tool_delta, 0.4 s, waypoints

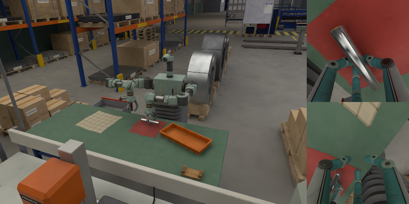R -224 874 1671, 0 100 1, 44 0 90, 38, tips 0 -27 146, 23 13 147, -23 13 147. L -57 944 1570, 1 100 0, -42 0 -91, 15, tips 0 22 146, 8 -10 142, -7 -10 142. Base. Camera 1814, -1 43 90, 100 3 0

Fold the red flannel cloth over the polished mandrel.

R500500500500500500499t500500500i500500500m500500500 L500500503500500500538t500514501i523491504m477491504 B500500500
